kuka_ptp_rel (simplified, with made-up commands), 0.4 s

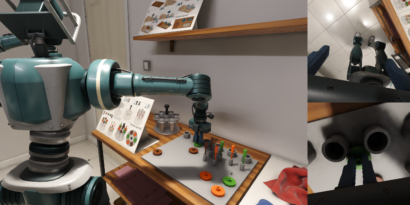R joints 70 89 -100 81 -85 61 -149, 325 -603 33, 0 0 -100, -66 -75 0, 13. L joints 125 49 -87 122 126 -102 77, 309 170 389, 0 0 -100, 0 -100 0, 110. Torso joints 463. Base. Camera -552 -432 511, 96 8 -28, 8 -100 -1

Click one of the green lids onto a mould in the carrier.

R: PTP_REL {A1 2.88, A2 2.48, A3 4.31, A4 3.16, A5 -1.65, A6 7.07, A7 1.73}
R: GRIP(0.3)
